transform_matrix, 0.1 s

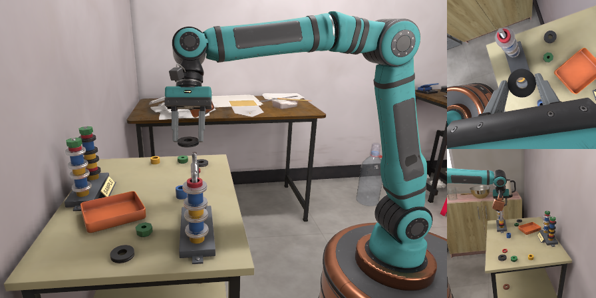R 759 221 227, 1 44 -90, 100 -1 1, 51. Camera 668 1002 489, 1 -94 -35, -100 0 -1
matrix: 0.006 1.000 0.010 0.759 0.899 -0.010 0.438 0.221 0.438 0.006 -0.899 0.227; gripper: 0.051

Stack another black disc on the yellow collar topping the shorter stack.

matrix: 0.001 1.000 0.001 0.744 0.898 -0.001 0.440 0.235 0.440 0.001 -0.898 0.221; gripper: 0.041
